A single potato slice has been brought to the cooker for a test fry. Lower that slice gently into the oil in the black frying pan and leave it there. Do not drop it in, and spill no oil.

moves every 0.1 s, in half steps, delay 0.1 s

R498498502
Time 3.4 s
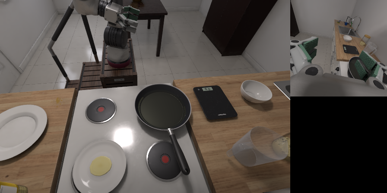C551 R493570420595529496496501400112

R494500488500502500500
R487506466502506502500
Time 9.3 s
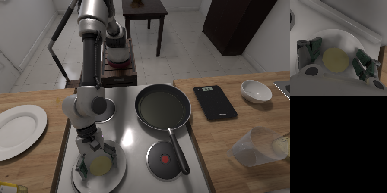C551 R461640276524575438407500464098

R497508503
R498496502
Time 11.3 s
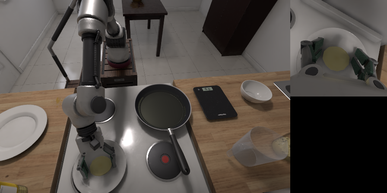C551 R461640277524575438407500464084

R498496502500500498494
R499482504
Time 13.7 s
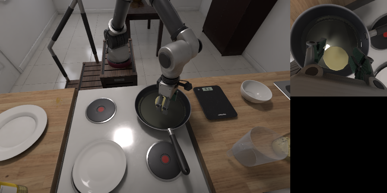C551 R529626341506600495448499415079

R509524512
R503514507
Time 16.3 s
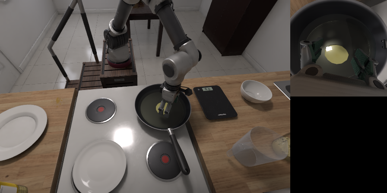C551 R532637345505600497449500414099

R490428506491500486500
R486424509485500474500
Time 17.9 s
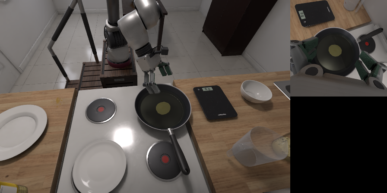C551 R520604352550581470450499414112

hold
hold
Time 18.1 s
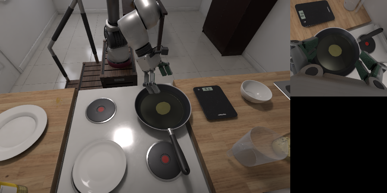C551 R520604352550581470450499414112

hold
hold
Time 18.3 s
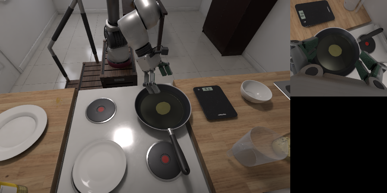C551 R520604352550581470450499414112

hold
hold
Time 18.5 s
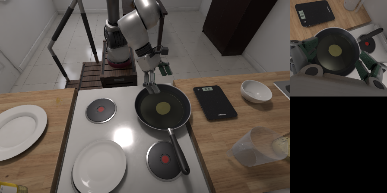C551 R520604352550581470450499414112

done
